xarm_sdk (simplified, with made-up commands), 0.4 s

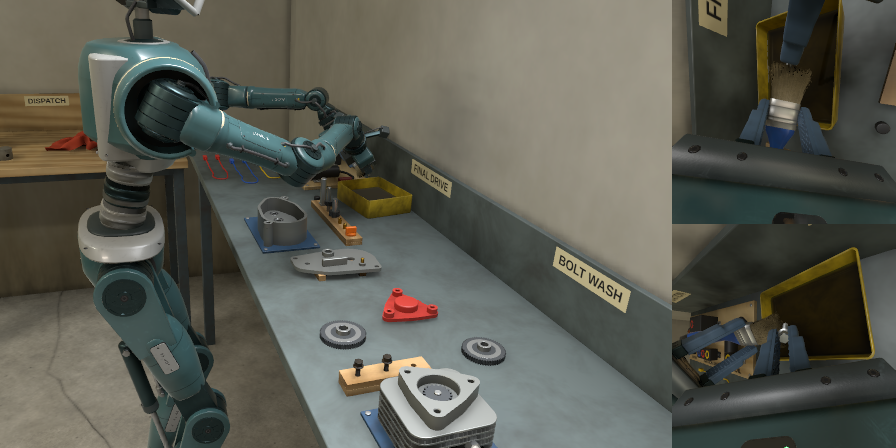R 621 188 126, 51 52 -68, 20 -85 -49, 12. L 621 264 129, 51 -30 -81, -82 11 -56, 38. Base. Camera -41 -1336 606, 33 87 -37, 94 -34 5
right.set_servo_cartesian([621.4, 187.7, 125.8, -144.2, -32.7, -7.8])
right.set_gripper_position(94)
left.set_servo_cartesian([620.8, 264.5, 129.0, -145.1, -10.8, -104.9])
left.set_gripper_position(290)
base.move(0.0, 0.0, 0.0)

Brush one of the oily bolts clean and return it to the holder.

right.set_servo_cartesian([621.6, 187.8, 126.8, -143.9, -32.8, -7.9])
right.set_gripper_position(0)
left.set_servo_cartesian([637.5, 260.3, 141.1, -145.2, -10.8, -105.0])
left.set_gripper_position(214)
